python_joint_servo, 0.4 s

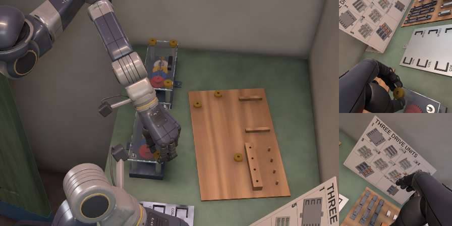R joints 43 84 -38 101 60 -115 34, 492 -240 305, 0 0 -100, 100 0 0, 96, tips 15 -12 123, 21 106 124, 4 106 125, -13 107 122, -28 104 102. L joints 55 95 -97 116 75 -47 27, 441 110 101, 0 -1 -100, -75 66 0, 18, tips 15 -28 125, 24 -61 126, 6 -62 125, -10 -40 66, -21 -39 59. Torso joints 545. Base. Camera 523 -634 1166, -5 64 -77, 100 9 1
right.servo_j([0.743, 1.459, -0.660, 1.756, 1.039, -2.014, 0.600])
right.gripper.move(0.096)
right.move_thumb(0.015, -0.012, 0.123)
right.move_index(0.021, 0.106, 0.124)
right.move_middle(0.004, 0.106, 0.125)
right.move_ring(-0.013, 0.107, 0.122)
right.move_little(-0.028, 0.104, 0.102)
left.servo_j([0.964, 1.650, -1.690, 2.029, 1.311, -0.823, 0.471])
left.gripper.move(0.018)
left.move_thumb(0.015, -0.028, 0.125)
left.move_index(0.024, -0.061, 0.126)
left.move_middle(0.006, -0.062, 0.125)
left.move_ring(-0.010, -0.040, 0.066)
left.move_little(-0.021, -0.039, 0.059)
torso.move(0.545)
base.move(0.000, 0.000, 0.000)

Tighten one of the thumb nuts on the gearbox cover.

right.servo_j([0.741, 1.461, -0.660, 1.752, 1.039, -2.014, 0.599])
left.servo_j([0.976, 1.639, -1.682, 1.936, 1.609, -0.792, -0.013])
left.gripper.move(0.000)
left.move_thumb(0.019, -0.065, 0.109)
left.move_index(0.021, -0.043, 0.118)
left.move_middle(0.005, -0.045, 0.117)
left.move_ring(-0.010, -0.040, 0.061)
left.move_little(-0.020, -0.040, 0.054)
torso.move(0.544)
